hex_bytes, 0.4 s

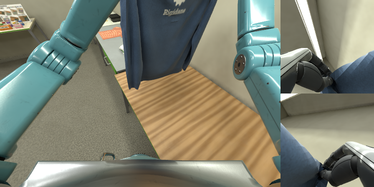R 372 -34 675, 18 31 93, 6 -95 31, 0, tips 16 43 122, 20 57 125, 3 56 124. L -19 -36 497, -3 41 91, 2 91 -41, 0, tips 12 -44 122, 20 -55 125, 4 -57 126. Base. Head 0 52. Camera 640, 0 79 61, 100 0 0

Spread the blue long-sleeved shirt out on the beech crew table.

800800800800800800FF2800800800800800800800800800800800800800800800FFF80080080080080080080080080088673C89C800800
